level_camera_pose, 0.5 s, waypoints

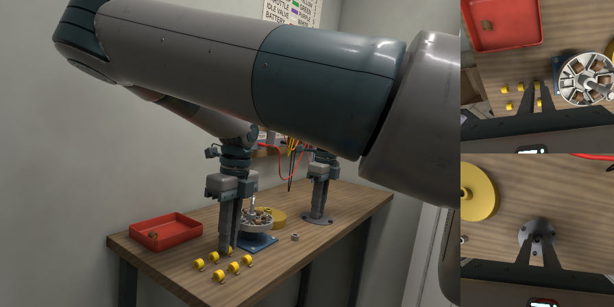R 304 333 932, 0 100 0, 64 0 76, 24. L 25 325 655, 0 100 0, 64 0 77, 14. Base. Camera 349, 2 18 98, 100 -9 0
R576583483500600500564500576024 L506581414500600500564500577014 B500500500

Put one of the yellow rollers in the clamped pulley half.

R576583483500600500564500576000 L506561414500600500594500533011
